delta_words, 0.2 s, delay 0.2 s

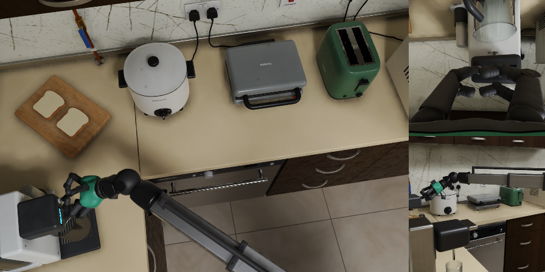R -446 1064 250, -87 48 -7, 9 0 -100, 0, tips 0 0 147, 18 11 109, -18 12 108, -18 -11 108. Camera 1334, -2 92 39, 100 2 0

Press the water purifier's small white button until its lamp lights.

R left 8 near 2 tipaway 0i500500500m500500500r500500500
